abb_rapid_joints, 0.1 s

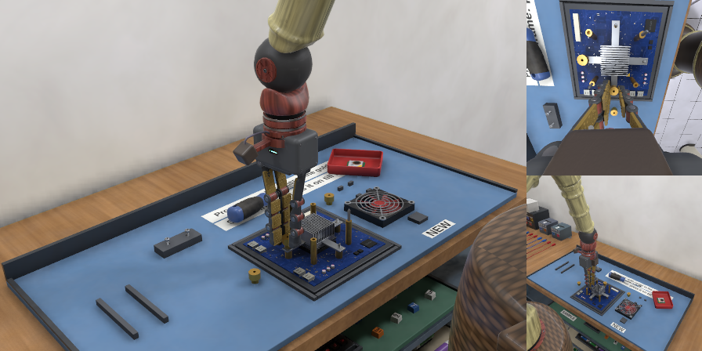R joints -23 13 40 103 0 25 96, 459 188 69, 0 0 -100, -96 -29 0, 16. Torso joints 253. Camera -304 622 596, 80 -41 -43, -48 -88 -4
MoveAbsJ [-23.5,12.5,39.9,102.6,0.4,24.5,96.2], vmax, fine, tool0;
g_MoveTo 16.1;
Set_torso [253.3];

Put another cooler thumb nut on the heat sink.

MoveAbsJ [-23.5,12.6,40.0,102.6,0.3,24.5,124.8], vmax, fine, tool0;
g_MoveTo 7.9;
